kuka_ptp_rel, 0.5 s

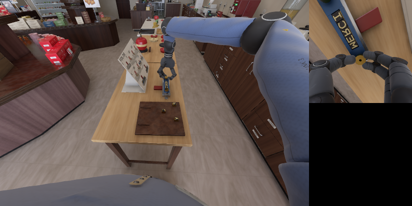R joints 102 2 -102 69 -84 15 83, 865 135 873, -1 0 -100, 29 96 0, 16, tips 0 -23 158, 15 16 159, -15 15 159. Torso joints 555. Camera 133 20 1369, 65 19 -74, 28 -96 0

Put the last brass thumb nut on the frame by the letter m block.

PTP_REL {A1 -0.17, A2 -0.03, A3 0.26, A4 -0.18, A5 -0.23, A6 -0.14, A7 50.08}
GRIP(1.2)
